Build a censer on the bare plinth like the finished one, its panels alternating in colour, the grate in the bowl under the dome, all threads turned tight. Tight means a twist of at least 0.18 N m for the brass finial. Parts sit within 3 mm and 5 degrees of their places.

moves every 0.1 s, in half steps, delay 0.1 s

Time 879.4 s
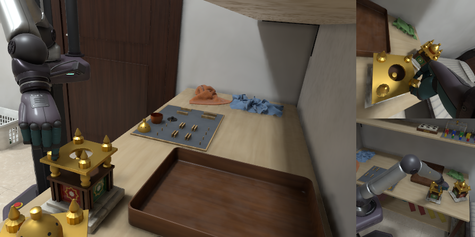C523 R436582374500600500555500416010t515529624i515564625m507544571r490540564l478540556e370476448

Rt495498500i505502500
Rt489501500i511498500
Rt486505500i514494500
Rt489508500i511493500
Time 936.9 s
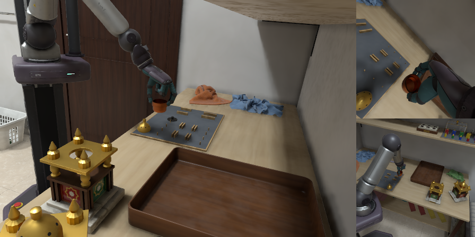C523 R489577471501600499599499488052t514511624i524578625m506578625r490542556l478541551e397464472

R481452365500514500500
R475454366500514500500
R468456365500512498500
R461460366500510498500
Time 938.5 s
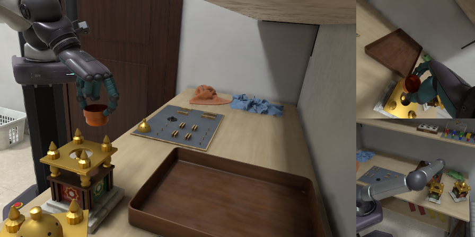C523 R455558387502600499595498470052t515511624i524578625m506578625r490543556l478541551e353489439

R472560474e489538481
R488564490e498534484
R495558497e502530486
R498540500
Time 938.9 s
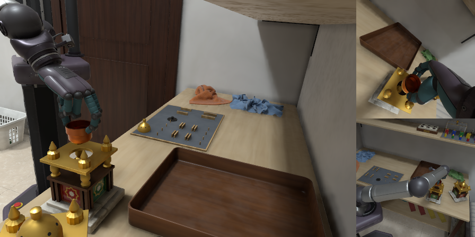C523 R449567381502600500595498469052t515511624i524578625m506578625r490543556l478541551e350495436

R498520502
hold
hold
hold
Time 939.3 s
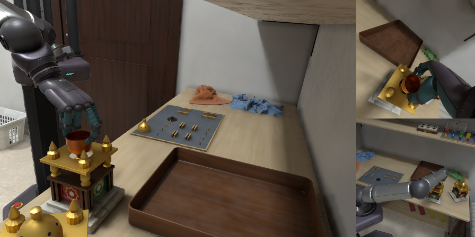C523 R449573380501600499595498469052t515511624i524578625m506578625r490543556l478541551e351497435

hold
hold
R500496502t500513499l500501500
R501496504
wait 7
R500500502
R500504502
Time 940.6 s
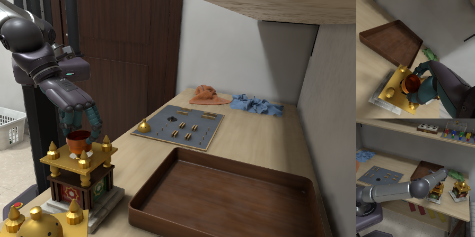C523 R449573381502600499595498469052t515511624i524578625m506578625r490543556l478542551e351497435

R500508502
R500512502
R498512502
R498514502
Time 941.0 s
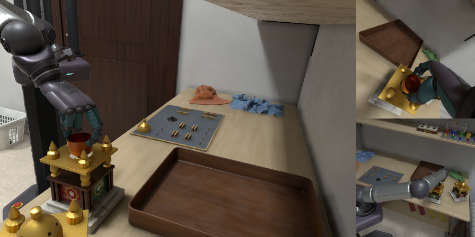C523 R449574381502600499595498469052t515511624i524578625m506578625r490543556l478542551e351498434

R498512502
R498512502498502500500
R500512502
R500512502
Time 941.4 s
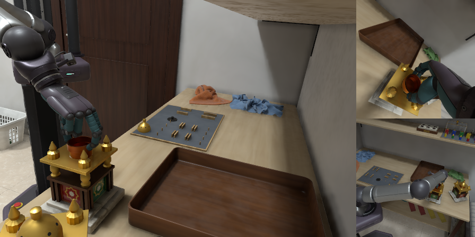C523 R449577381501600499595498468052t515511624i524578625m506578625r490543556l478542551e351499434

R500512502500500500500
R498512502
R498512500
R498512500
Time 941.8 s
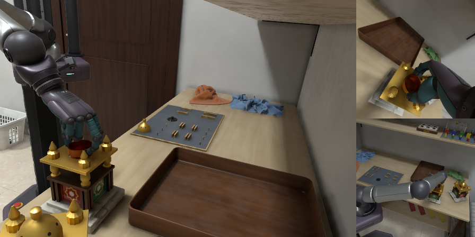C523 R449580381501600499595498468052t515511624i524578625m506578625r490543556l478542551e352500434

R498510500
hold
hold
R498502502t500510499i500495499m500496499
Rt500503500i500498500m500499500
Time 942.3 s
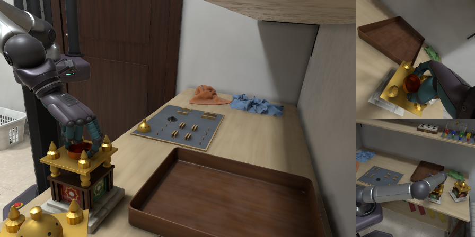C523 R449581380501600499595498468052t515511624i524578625m506578625r490543556l478542551e352500433

Rt500499500i500501500m500501500
Rt500497500i500503500m500503500
Rt500495500i500505500m500505500
R500500502t501490500i500512500m500512500r500498504l501498503
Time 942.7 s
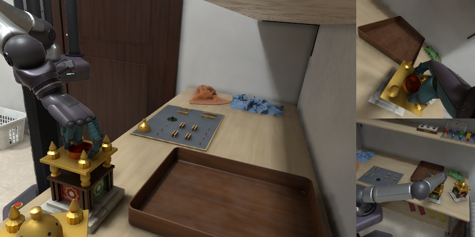C523 R449581381501600499595499468056t514509624i524580625m506580625r490543556l478542551e352500433

Rt501494500i500510500m500510500r500499504l501497504
Rt501497500i500506500r500498507l500499504
Rt500501500l500499502
Rr500500504l500500502
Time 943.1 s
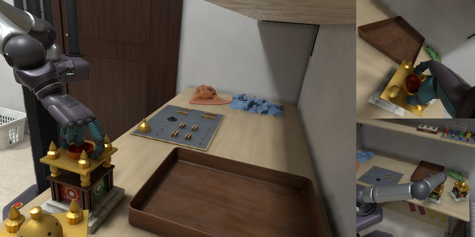C523 R449581381501600499595498468073t515502624i524590625m506591625r490540562l478540555e352501433

Rr500500502
Rr500500502l501500502
Rr500500502
Rr500500502l500500502
Rl500500502
R498490502
R498476502
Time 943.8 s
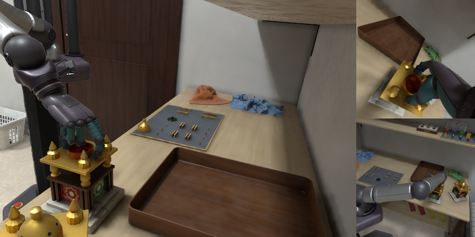C523 R449581381501600499595498468073t515503624i524590625m506591625r490541566l478540559e352500433

R498456502
R498438502
R500432502
R500438502e495482509
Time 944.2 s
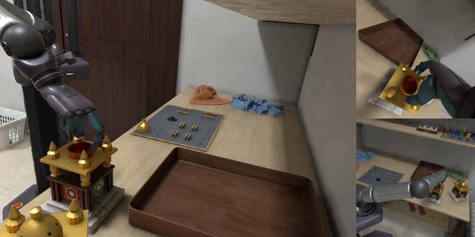C523 R449574381501600499595498468073t515503624i524590625m506591625r490541566l478540559e351498434

R498456502e497490505
R498476500
hold
hold
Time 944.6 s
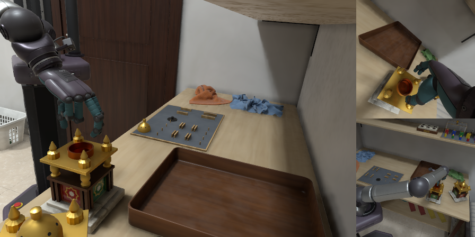C523 R449568381501600499595498468073t515503624i524590625m506591625r490541566l478540559e351495436

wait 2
Rt500499500i499502500m500494499
Rt500494500i496507500m499477491
Rt500489499i494512499m499458469
Rt500487499i493511499m500461455
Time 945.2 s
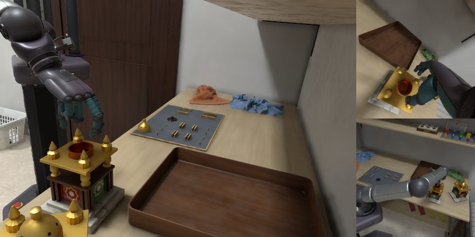C523 R449567380501600499595498468071t515501624i523593626m506582623r490541566l478540559e351495436

Rt500490498i495508498
Rt500495499
Rm501498493
Rm500500495
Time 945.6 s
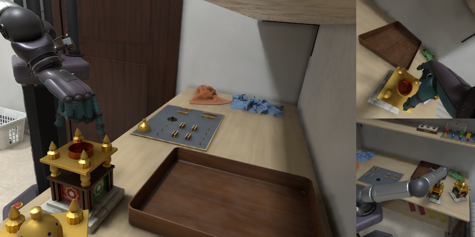C523 R449568380501600499595498468071t515488623i516605624m506544579r490541566l478540559e351495436

Rm500500496
hold
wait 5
R499496504t500503501i499495502
R501482508t501500500i499500500
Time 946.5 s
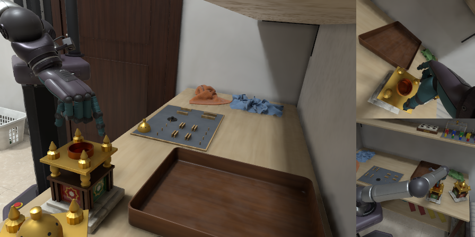C523 R449568380501600499595498468071t515488623i516606623m506543574r490541566l478540559e351495436

R502470516t500504501i499496501
R512476541500498500500i500498501
R522494572500494500500t500508501i500495501
R533514600500492500500
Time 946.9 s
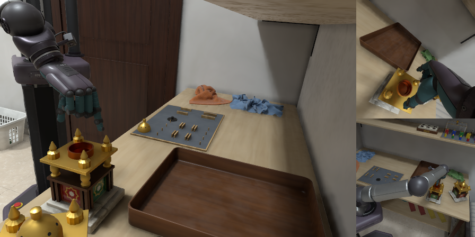C523 R450564384501600499595498469065t515492624i515600626m506543574r490541566l478540559e350491438

R538526620500492500500t500506500i500492500
R541532629500492500500t500505500i500497500
R541532633500490500500t500510500i500492499
R541532633500490500500t500503500i501500500
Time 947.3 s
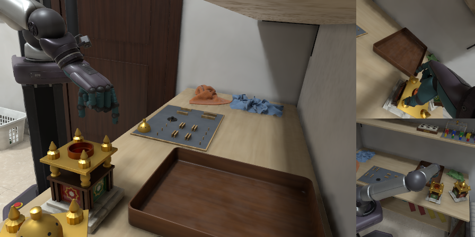C523 R457568403501600499596498473054t515500624i515593626m506543574r490541566l478540559e354483442

R541532631500490500500t500507500i500495500m500500498r500500498l501500499e550460527
R541534631500490500500t500508500i500493500m501500500r500499500l501499500
R541534631502490500500t500512500i500490500
R541534631502492500500t500511500i500490500m500500501r500500501
